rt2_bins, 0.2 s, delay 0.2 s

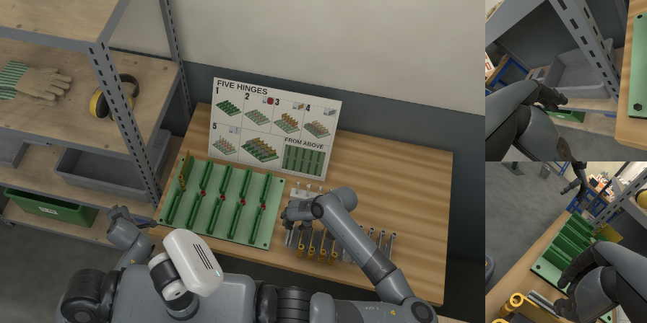R 414 -233 118, 0 1 -100, 15 99 1, 14, tips 16 32 123, 25 62 124, 6 62 125, -13 41 66. L 385 294 56, 0 0 -100, -82 -57 0, 96, tips 17 13 122, 29 -106 123, 6 -107 125, -18 -107 121. Base. Camera -193 -179 1537, 50 8 -86, 11 -99 -3

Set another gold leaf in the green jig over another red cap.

0 128 127 128 128 128 128 218 128 128 128 128 128 128 128 128 128 128 128 128 128 128 128 128 128 128 0 128 128 128 128 128 128 128 128 128 128 128 128 128 128 128
